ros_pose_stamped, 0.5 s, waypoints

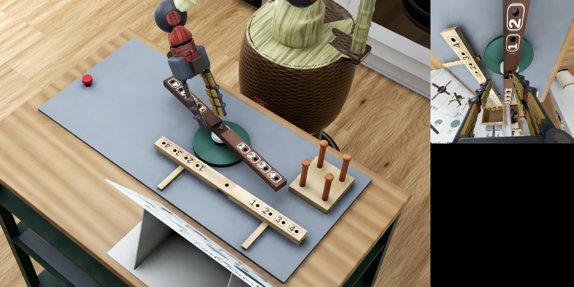R 549 78 1002, 10 53 -84, -98 17 -1, 48. Camera 1472 869 2346, -49 -41 -77, -64 77 0
pose: {position: {x: 0.5493, y: 0.0785, z: 1.0017}, orientation: {x: -0.618, y: 0.734, z: 0.179, w: 0.219}}
gripper: {position: 0.0476}

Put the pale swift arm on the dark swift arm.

pose: {position: {x: 0.6420, y: 0.1390, z: 0.9819}, orientation: {x: -0.670, y: 0.683, z: 0.202, w: 0.210}}
gripper: {position: 0.0506}
